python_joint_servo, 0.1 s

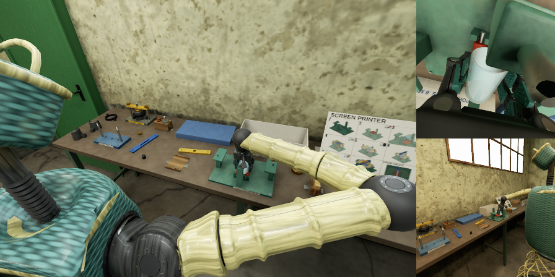R joints 141 75 34 128 77 69 -115, 618 -418 76, 33 -8 -94, 23 97 0, 57. Torso joints 589. Base. Camera -130 -387 762, 80 16 -57, 16 -99 -4
arm.servo_j([2.464, 1.300, 0.589, 2.238, 1.350, 1.200, -2.002])
arm.gripper.move(0.057)
torso.move(0.589)
base.move(0.000, 0.000, 0.000)

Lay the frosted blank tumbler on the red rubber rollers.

arm.servo_j([2.462, 1.301, 0.586, 2.239, 1.345, 1.196, -2.000])
arm.gripper.move(0.051)
